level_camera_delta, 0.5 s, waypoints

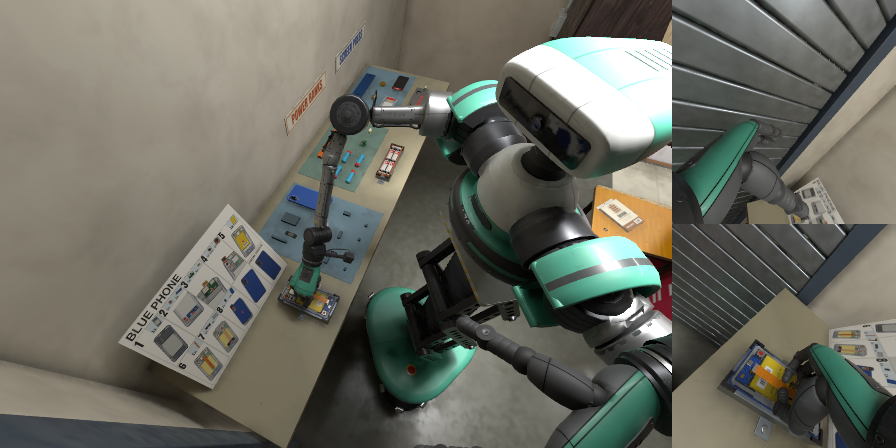R -93 969 370, 0 100 -2, -40 -2 -92, 1, tips 18 34 106, 19 56 107, 7 45 65, -10 41 58, -22 41 52. L 94 314 38, -81 40 42, 47 4 88, 96, tips 15 12 123, 21 -106 124, 4 -106 125, -13 -107 122, -28 -104 102. Base. Camera 1000, -2 83 55, 100 2 0

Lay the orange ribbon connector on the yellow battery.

R500506500503500499499t500502499i501497498m500500500r500500500l500500500 L500500500t500500500 B500500500
